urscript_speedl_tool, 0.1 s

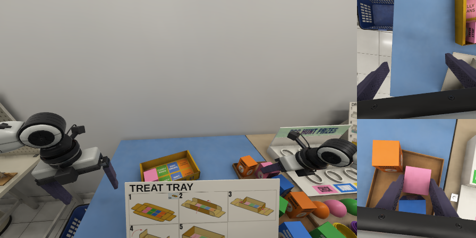R 424 491 335, -6 91 41, 99 0 15, 55. L -286 416 203, 0 100 0, 94 0 34, 128. Base. Camera 1379, 0 54 84, 100 0 0

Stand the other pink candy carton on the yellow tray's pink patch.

speedl(in_tool([0.002, 0.000, -0.005, 0.00, 0.00, 0.00]), a=5) # right
rq_move(158) # right
speedl(in_tool([0.000, 0.000, 0.000, 0.00, 0.00, 0.00]), a=5) # left
rq_move(1) # left
set_base([0.000, 0.000, 0.00])
